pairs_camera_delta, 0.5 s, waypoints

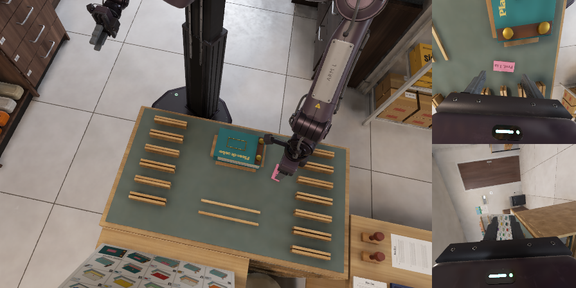R -425 -352 1037, -29 92 -27, 4 29 96, 26. L 223 73 970, -6 41 91, 42 -82 39, 76. Base. Camera 988, 6 -40 -91

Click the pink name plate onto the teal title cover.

R: position x=+0 y=+0 z=+0 rotation rx=+0.0 ry=+0.1 rz=+0.0 | L: position x=-4 y=+24 z=+53 rotation rx=+0.1 ry=+0.4 rz=+0.5 | base forward=+0 left=+0 turn_left=+0.0
